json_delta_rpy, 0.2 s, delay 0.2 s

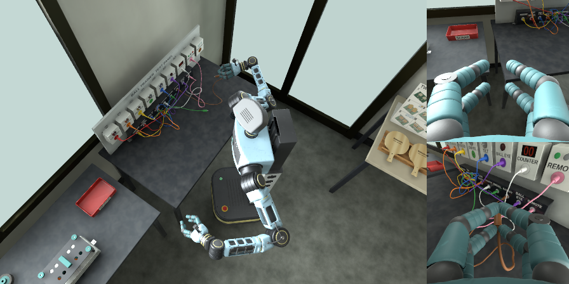R 121 -593 205, 96 9 -28, 9 -100 0, 0, tips 19 -4 130, 19 6 130, -19 8 131, -19 -8 131. L 402 357 255, 58 -70 -42, -77 -64 0, 21, tips 19 19 131, 19 -19 131, -19 -19 131, -19 19 131. Base. Camera 343 672 1731, -7 -45 -89, -99 11 3

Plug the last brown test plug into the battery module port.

{"right": {"position": {"x": 3.0, "y": -29.2, "z": 4.0}, "rotation": {"roll": -0.1, "pitch": -0.2, "yaw": -7.9}}, "left": {"grip": 0.20}}
